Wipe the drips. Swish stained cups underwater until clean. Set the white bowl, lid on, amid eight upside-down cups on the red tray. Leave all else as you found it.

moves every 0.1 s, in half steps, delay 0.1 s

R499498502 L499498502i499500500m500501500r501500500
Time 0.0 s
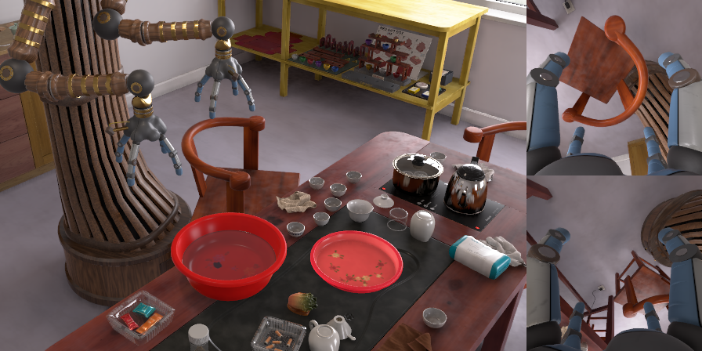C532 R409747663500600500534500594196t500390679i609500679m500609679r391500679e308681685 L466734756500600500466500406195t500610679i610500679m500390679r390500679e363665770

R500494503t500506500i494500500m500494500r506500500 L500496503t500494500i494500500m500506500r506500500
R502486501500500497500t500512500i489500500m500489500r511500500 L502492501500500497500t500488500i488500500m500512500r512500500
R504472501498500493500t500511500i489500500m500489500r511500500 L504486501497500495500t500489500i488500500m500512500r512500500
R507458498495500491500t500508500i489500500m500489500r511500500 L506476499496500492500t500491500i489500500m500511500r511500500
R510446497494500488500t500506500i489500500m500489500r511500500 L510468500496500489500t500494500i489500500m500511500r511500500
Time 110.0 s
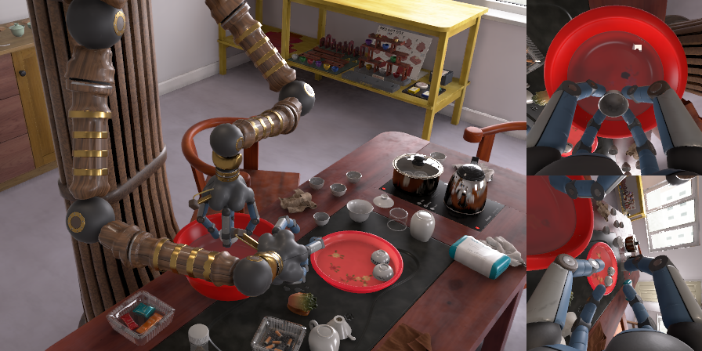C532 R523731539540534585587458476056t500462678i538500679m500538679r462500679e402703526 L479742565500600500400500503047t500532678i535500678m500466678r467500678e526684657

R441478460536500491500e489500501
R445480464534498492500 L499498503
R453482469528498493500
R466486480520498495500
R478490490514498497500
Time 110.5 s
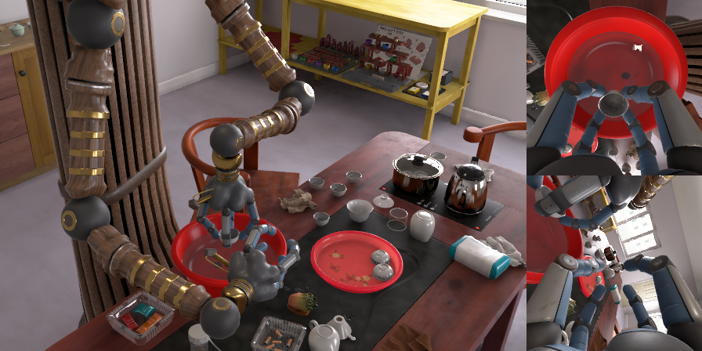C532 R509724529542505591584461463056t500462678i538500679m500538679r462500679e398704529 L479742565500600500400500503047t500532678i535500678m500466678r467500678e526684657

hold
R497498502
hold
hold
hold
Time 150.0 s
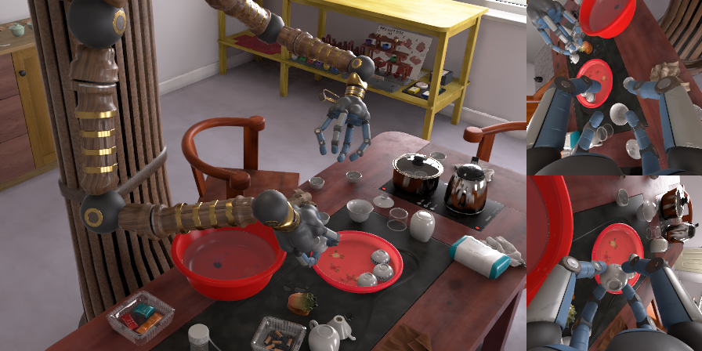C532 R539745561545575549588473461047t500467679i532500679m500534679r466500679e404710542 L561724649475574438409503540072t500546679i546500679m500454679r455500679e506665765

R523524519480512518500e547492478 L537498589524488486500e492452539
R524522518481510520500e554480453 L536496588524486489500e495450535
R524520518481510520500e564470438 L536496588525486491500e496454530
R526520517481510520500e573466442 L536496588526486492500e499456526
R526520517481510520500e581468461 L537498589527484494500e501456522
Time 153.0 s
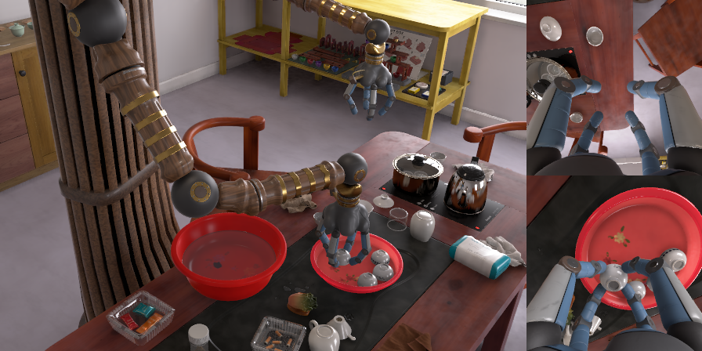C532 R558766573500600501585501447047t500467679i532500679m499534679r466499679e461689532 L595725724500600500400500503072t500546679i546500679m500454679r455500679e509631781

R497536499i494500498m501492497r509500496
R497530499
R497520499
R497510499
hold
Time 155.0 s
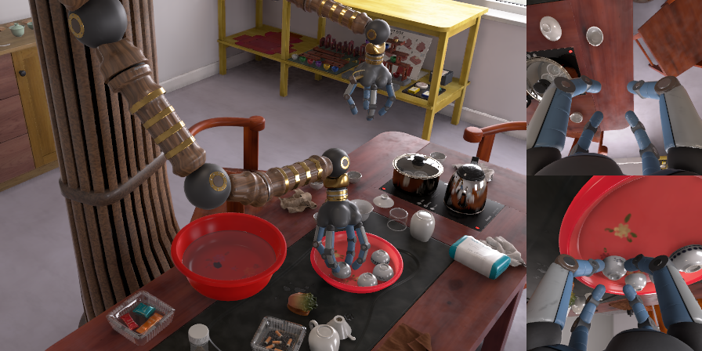C532 R558770570510589456583468455056t500463679i538500679m500538679r462500679e468689540 L595725724500600500400500503072t500546679i546500679m500454679r455500679e509631781

R506498462e505490488
R504500463
R504498470
R502498478
R502492487
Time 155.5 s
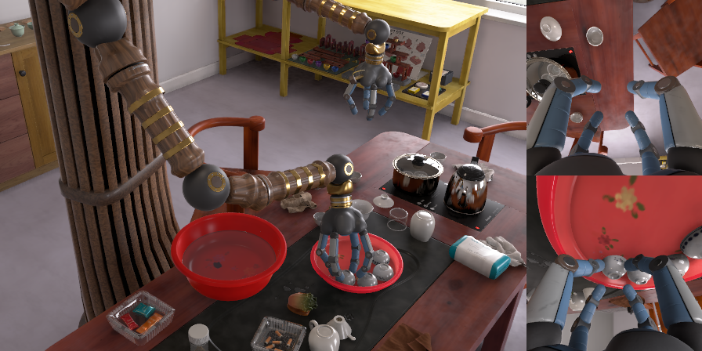C532 R560770561510589455583468455056t500463679i538500679m500538679r462500679e467687536 L595725724500600500400500503072t500546679i546500679m500454679r455500679e509631781

R497482495
R492470498
R484460496500498500500
R470454483504496502500e480498465
R454454468506492503500e462500450
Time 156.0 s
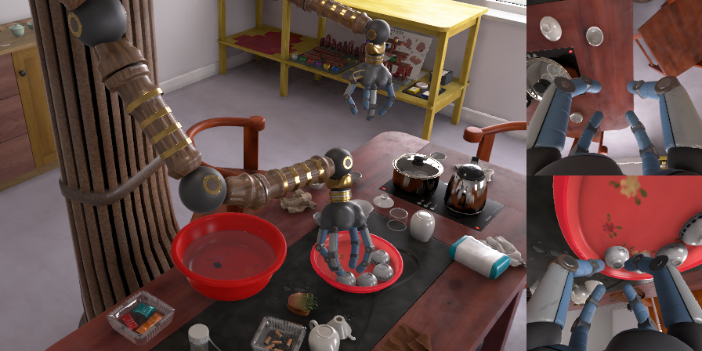C532 R559763559511589456584468456056t500463679i538500679m500538679r462500679e466687533 L595725724500600500400500503072t500546679i546500679m500454679r455500679e509631781

R442456450507490505500e441502441
R431460440510488506500e429502439
R426464434511488507500e422498436
R425464432511488507500e421494439
R425462432511488507500e420490440
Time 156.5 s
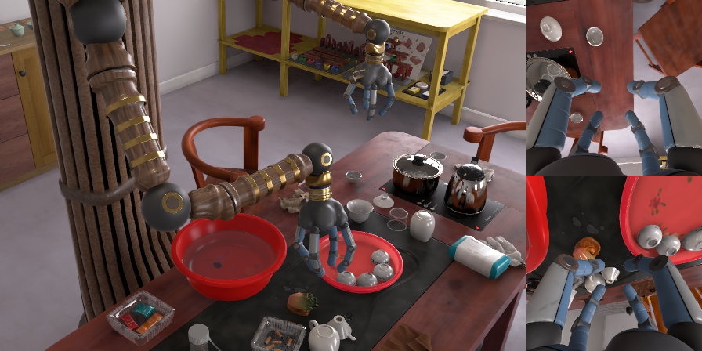C532 R542752545512593465589475463056t500463679i538500679m500538679r462500679e447688516 L594725724500600500400500503072t500546679i546500679m500454679r455500679e509631781

R422462432512486509500e419484443
R424462431512486509500e421480446
R424462431511488507500e421476451
R424462431511488507500e420472453
R422462432512486509500
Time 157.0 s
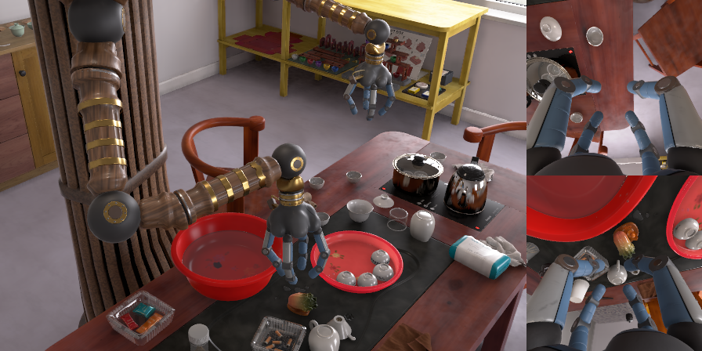C532 R521742528510597477595484473056t500463679i538500679m500538679r462500679e423683500 L594725724500600500400500503072t500546679i546500679m500454679r455500679e509631781

R423464429512486509500
R424464431512486509500
R425462432512486509500
R425462432511486507500e428456470
R425464432511486507500e427454473
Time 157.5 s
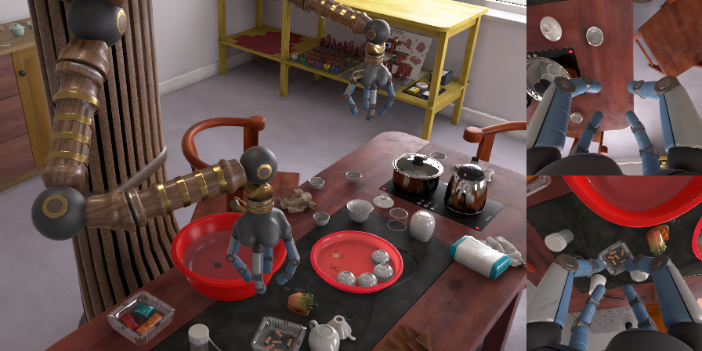C532 R501732510506599489599492485056t500463679i538500679m500538679r462500679e399674491 L594725724500600500400500503072t500546679i546500679m500454679r455500679e509631781

R426464431511488507500e431454480
R432466437511488507500
R442472446510490506500
R458480462507492505500
R473486476505496504500
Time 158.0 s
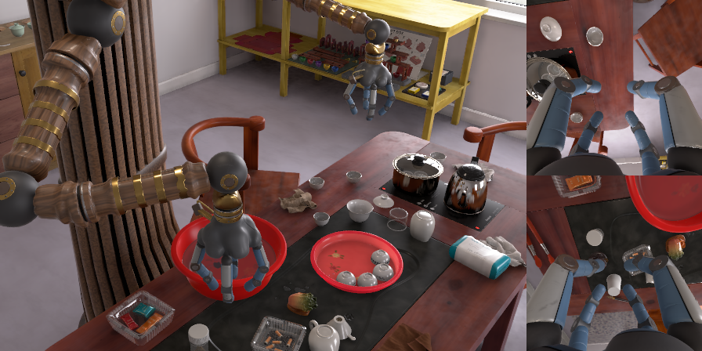C532 R483723494501600499600498496056t500463679i538500679m500538679r462500679e380663486 L594725724500600500400500503072t500546679i546500679m500454679r455500679e510631781

R486492487
hold
hold
hold
R497500502500498500500
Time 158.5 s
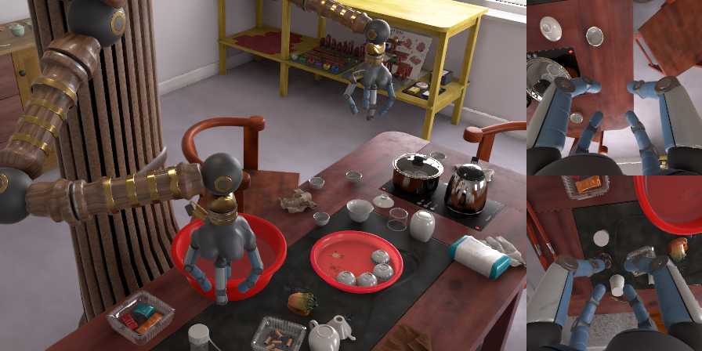C532 R481722492500600500600500497056t500463679i538500679m500538679r462500679e377661485 L595725724500600500400500503072t500546679i546500679m500454679r455500679e510631781

hold
R497500499 B505502500
B515504500
B527507499
B537510499
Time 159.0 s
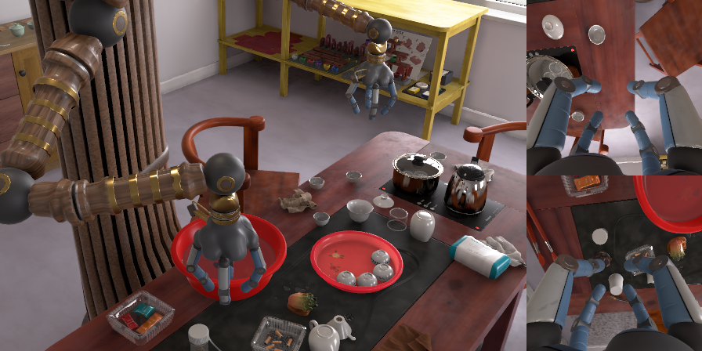C532 R484721491500600500600500498056t500463679i538500679m500538679r462500679e380661485 L598724724500600500400500503072t500546679i546500679m500454679r455500679e513631780

B543513499
B545513499
B543512499
B536510499
B527508499
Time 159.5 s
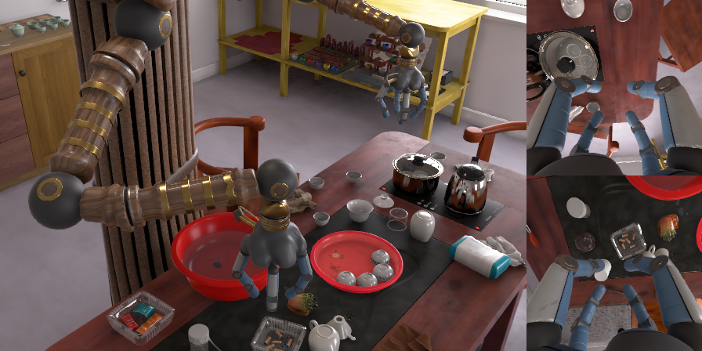C532 R509722488500600500600500498056t500463679i538500679m500538679r462500679e402661482 L624725719499600500400499503072t500546679i546500679m500454679r455500679e536631776

B516504499
hold
hold
hold
hold
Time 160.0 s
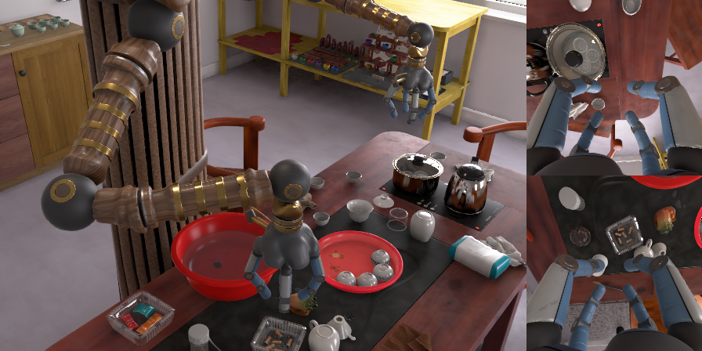C532 R513722487500600500600500497056t500463679i538500679m500538679r462500679e409661481 L628724718500600500400500504072t500546679i546500679m500454679r455500679e544631775

hold
hold
hold
hold
hold
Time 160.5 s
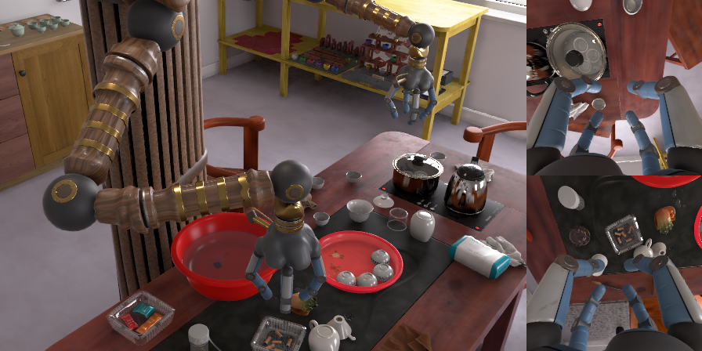C532 R514722486500600500600500497056t500463679i538500679m500538679r462500679e410661480 L629725718500600500400500504072t500546679i546500679m500454679r455500679e545631775

hold
L505506501
L515516503
L527528507
L538540510
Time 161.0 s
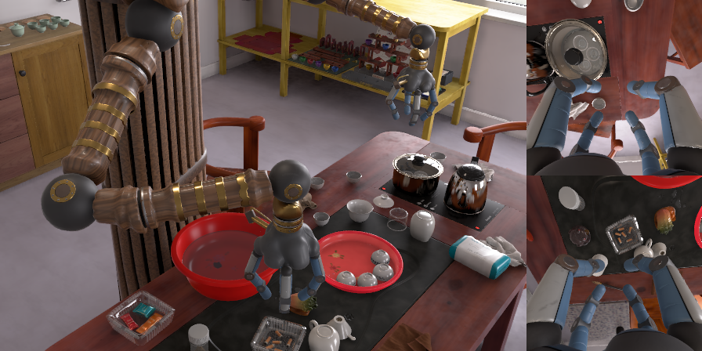C532 R514722486500600500600500497056t500463679i538500679m500538679r462500679e410661480 L631727718500600500400500504072t500546679i546500679m500454679r455500679e546632774

L552554514
L560562516e545528458
L563564517e548528451
L565564516e550532446
L565564516e548534440
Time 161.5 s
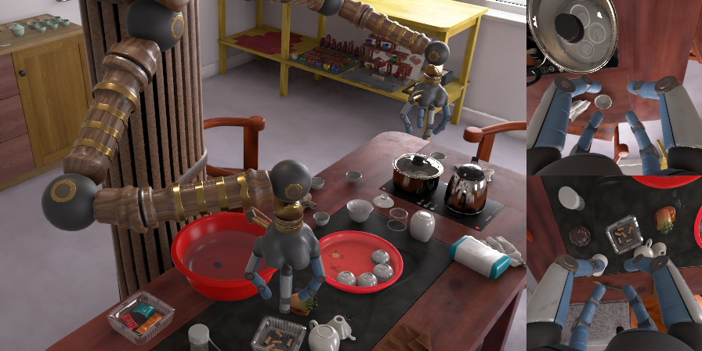C532 R514722486500600500600500497056t500463679i538500679m500538679r462500679e410661480 L647743723499600499400499504072t500546679i546500679m500454679r455500679e556639764

L563562517e548532435
L555554515e545528437
L545546511502498496500
L532532507
L519516505
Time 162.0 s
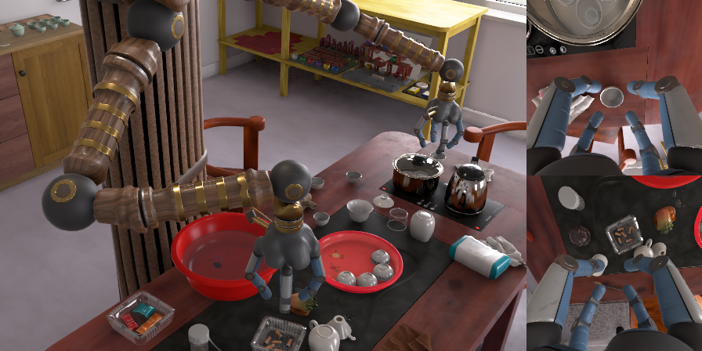C532 R514722486500600500600500497056t500463679i538500679m500538679r462500679e410661481 L662759726499600499400499503072t500546679i546500679m500454679r455500679e568647748

L507504505
hold
hold
hold
L499498498
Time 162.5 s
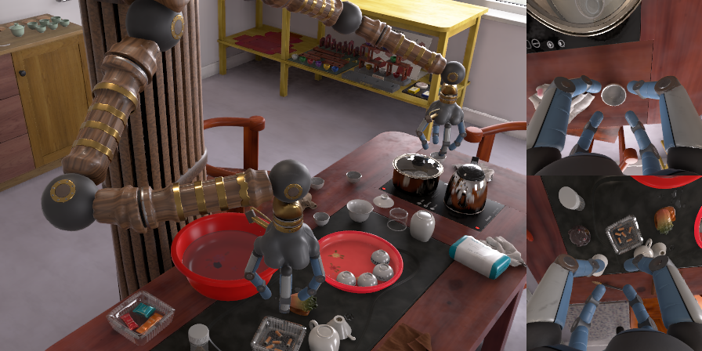C532 R514722486500600500600500497056t500463679i538500679m500538679r462500679e410661481 L664761727500600500400500503072t500546679i546500679m500454679r455500679e569649745

hold
L498502501t500499500i499500500m500501500
L499508503
L502520503
L505532504
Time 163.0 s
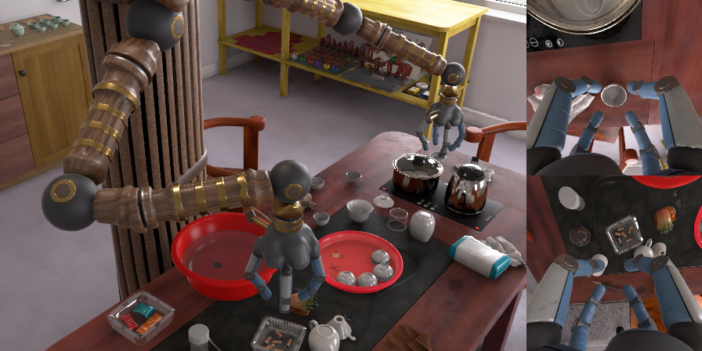C532 R514722486500600500600500497056t500463679i538500679m500538679r462500679e410661481 L665762727500600500400500503070t500545679i545500679m500455679r455500679e570649744

L505538504
L501536502
L499526498
L498514501
L497508499
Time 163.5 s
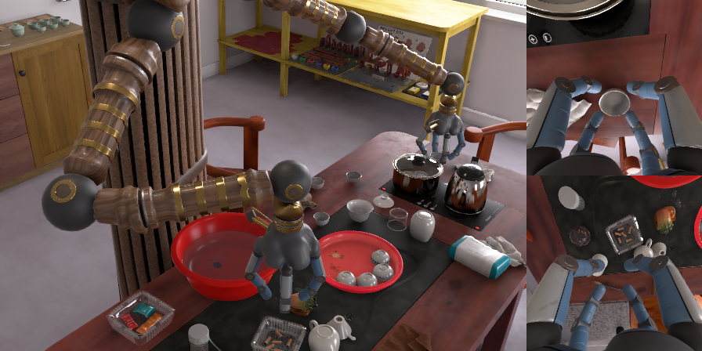C532 R514722486500600500600500497056t500463679i538500679m500538679r462500679e410661481 L666772728500600500400500503070t500545679i545500679m500455679r455500679e572654736

hold
hold
L498496501
hold
hold
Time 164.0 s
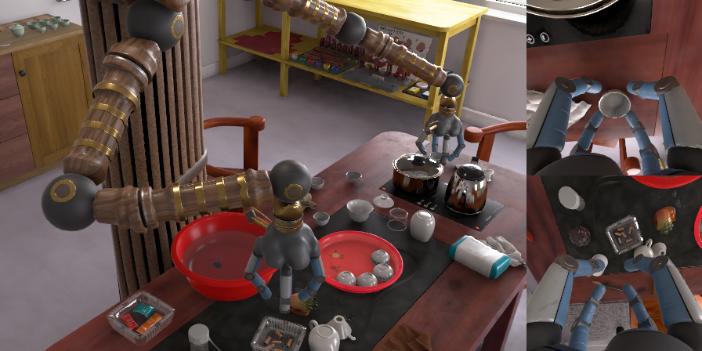C532 R514722486500600500600500497056t500463679i538500679m500538679r462500679e410661481 L666773728500600500400500503070t500545679i545500679m500455679r455500679e572655735

hold
L498496501
hold
hold
hold
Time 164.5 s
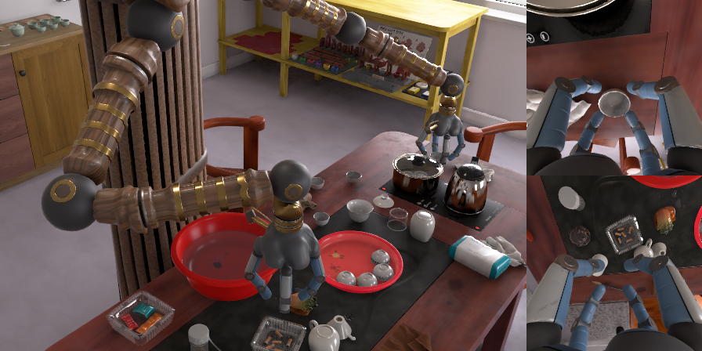C532 R514722486500600500600500497056t500463679i538500679m500538679r462500679e410661481 L666772728500600500400500503070t500545679i545500679m500455679r455500679e572655735

L497498499500502500500t500495500i496500500m500504500r506500499
L497498499500504500500
L497498499500500500500t500495500i496500500m500504500r506500500
Lt500495500i496500500m500504500r505500500
Lt500495500i496500500m500504500r505500500
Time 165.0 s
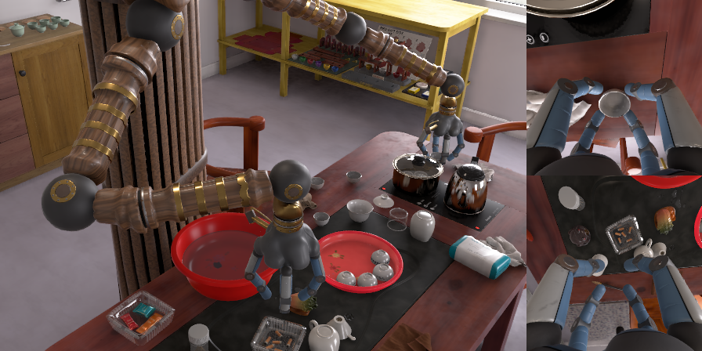C532 R514722486500600500600500497056t500463679i538500679m500538679r462500679e410661481 L666772728500600500400500504061t500539679i541500679m500459679r460500679e572655735

Lt500495500i496500500m500504500r505500500
L498496501t500495500i495500500m500504500r505500500
L498492501t500495500m500504500r505500500
L497480499t500499500i499500500m501500500r501500500e504486507
L495468499t500497498i495500498m500505498r506500497
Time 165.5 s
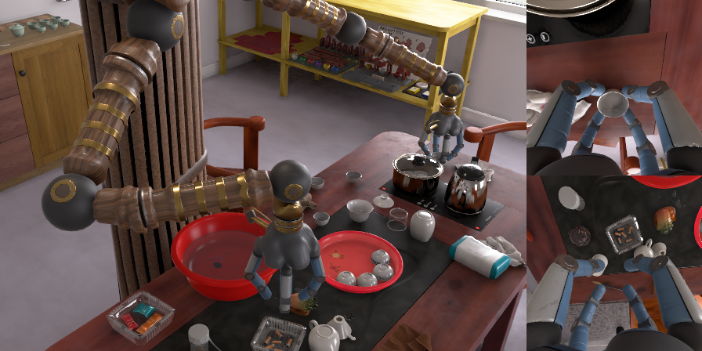C532 R514722486500600500600500497056t500463679i538500679m500538679r462500679e410661481 L666772728500600500400500503051t500533680i537500679m500463679r465500680e572655735

L490450499t500495497i492500497m500508497r509500496
L479438496
L463432492r507501497
L446430487e463466568
L433430483e457462569
